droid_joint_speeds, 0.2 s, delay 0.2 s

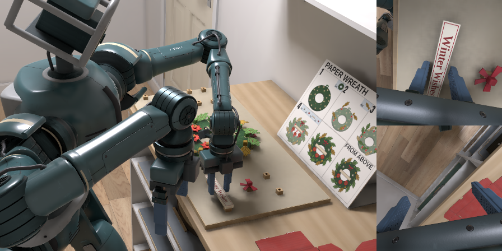R joints 127 57 -98 114 -61 103 -120, 363 -235 1150, 0 0 -100, 0 100 0, 110. L joints 98 55 -115 126 82 -72 18, 355 209 884, 0 0 -100, 80 60 0, 35. Torso joints 397. Base. Camera 606 -987 1778, -24 83 -50, 95 30 3

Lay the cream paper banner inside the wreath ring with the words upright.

[0.00, 0.00, 0.00, 0.00, 0.00, 0.00, 0.00, 0.00, 0.00, 0.00, 0.00, 0.00, 0.00, 0.00, 0.00, 0.71, 0.000, 0.000, 0.000, 0.00]
